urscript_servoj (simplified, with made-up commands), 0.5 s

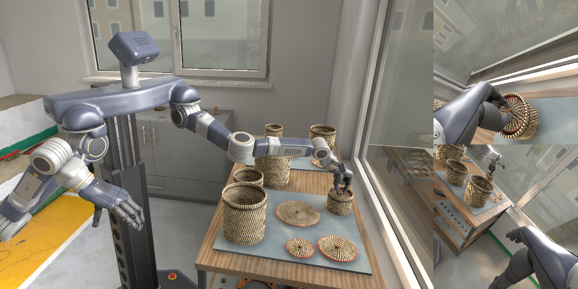R joints 82 64 -50 119 95 -99 -15, 360 -278 262, 2 3 -100, 71 70 3, 96, tips 15 -12 123, 21 106 124, 4 106 125, -13 107 122, -28 104 102. L joints 5 78 83 41 -90 -47 20, 646 540 102, 2 4 -100, -49 -87 -5, 1, tips 15 -36 124, 16 -59 126, 6 -45 63, -10 -43 55, -22 -42 50. Torso joints 630. Base. Camera 993 -562 752, -63 67 -39, 73 69 -1
right: servoj([1.4331, 1.1200, -0.8673, 2.0723, 1.6587, -1.7254, -0.2586])
right: rq_move(0)
right: set_thumb([0.015, -0.012, 0.123])
right: set_index([0.021, 0.106, 0.124])
right: set_middle([0.004, 0.106, 0.125])
right: set_ring([-0.013, 0.107, 0.122])
right: set_little([-0.028, 0.104, 0.102])
left: servoj([0.0800, 1.3581, 1.4488, 0.7172, -1.5633, -0.8266, 0.3568])
left: rq_move(252)
left: set_thumb([0.015, -0.036, 0.124])
left: set_index([0.016, -0.059, 0.126])
left: set_middle([0.006, -0.045, 0.063])
left: set_ring([-0.010, -0.043, 0.055])
left: set_little([-0.022, -0.042, 0.050])
set_torso([0.630])
set_base([0.000, 0.000, 0.0000])

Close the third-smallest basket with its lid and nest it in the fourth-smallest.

left: servoj([0.0817, 1.3563, 1.4474, 0.7149, -1.5625, -0.8254, 0.3575])
left: rq_move(239)
left: set_thumb([0.015, -0.032, 0.124])
left: set_index([0.015, -0.063, 0.126])
left: set_middle([0.006, -0.044, 0.063])
left: set_ring([-0.010, -0.043, 0.056])
left: set_little([-0.021, -0.042, 0.051])
